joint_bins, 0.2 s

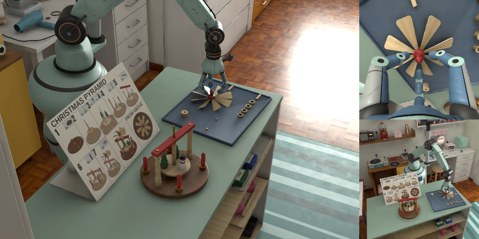R joints -25 41 97 -4 37 85, 467 226 63, 0 1 -100, 55 -84 -1, 46, tips 0 -31 146, 27 16 147, -27 16 146. Torso joints 299. Base. Camera 1097 -1313 1114, -36 72 -59, 89 45 0

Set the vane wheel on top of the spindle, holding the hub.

128 132 128 128 124 128 47 128 135 128 122 125 128 134 125 128 128 128 128 128
